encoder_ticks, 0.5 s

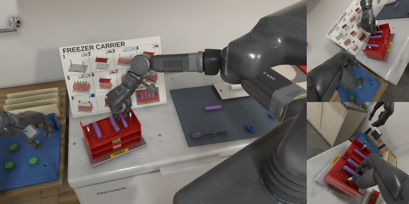R joints 85 17 -97 63 118 -53 -51, 548 7 107, 1 0 -100, 8 100 0, 4, tips 16 33 124, 16 59 125, 7 45 62, -10 43 56, -22 42 51. L joints 99 62 -102 93 107 -50 -21, 514 282 192, 0 0 -100, -68 73 -1, 31, tips 15 -24 124, 23 -70 125, 6 -70 125, -10 -40 66, -21 -39 60. Torso joints 357. Base. Camera -43 246 782, 61 -39 -69, -54 -84 0
3018,2241,941,2760,3389,1444,1465,4,16,33,124,16,59,125,7,45,62,-10,43,56,-22,42,51,3176,2755,890,3108,3262,1476,1804,31,15,-24,124,23,-70,125,6,-70,125,-10,-40,66,-21,-39,60,357,0,0,2048

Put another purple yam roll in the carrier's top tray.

3017,2238,943,2752,3391,1437,1459,10,16,28,124,15,64,126,7,45,62,-10,42,56,-21,42,51,3176,2755,890,3108,3261,1476,1804,31,15,-24,124,23,-70,125,6,-70,125,-10,-40,66,-21,-39,60,357,0,0,2048
